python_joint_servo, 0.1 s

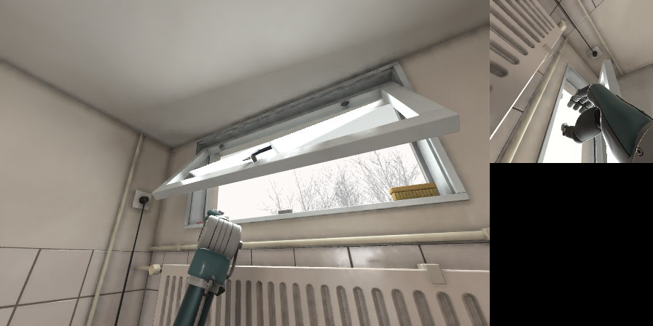R joints 99 19 15 85 -27 -67 -109, 458 -571 1831, 2 -97 24, 99 6 16, 35, tips 15 23 124, 21 72 125, 4 74 125, -13 73 122, -28 76 109. Torso joints 913. Camera 91 -65 1745, 48 -76 44, -85 -53 0
arm.servo_j([1.723, 0.335, 0.270, 1.479, -0.474, -1.165, -1.908])
arm.gripper.move(0.035)
arm.move_thumb(0.015, 0.023, 0.124)
arm.move_index(0.021, 0.072, 0.125)
arm.move_middle(0.004, 0.074, 0.125)
arm.move_ring(-0.013, 0.073, 0.122)
arm.move_little(-0.028, 0.076, 0.109)
torso.move(0.913)

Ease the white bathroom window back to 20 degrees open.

arm.servo_j([1.717, 0.247, 0.244, 1.558, -0.578, -1.243, -1.853])
arm.move_thumb(0.015, 0.021, 0.125)
arm.move_index(0.021, 0.073, 0.126)
arm.move_middle(0.004, 0.073, 0.125)
arm.move_ring(-0.013, 0.074, 0.122)
torso.move(0.915)
